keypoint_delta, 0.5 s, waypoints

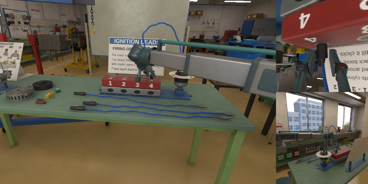R 86 256 912, 39 64 66, -87 0 50, 28. Base. Camera 389, 1 38 92, 100 -3 0

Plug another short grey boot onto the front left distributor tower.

R531467449491513494485530475
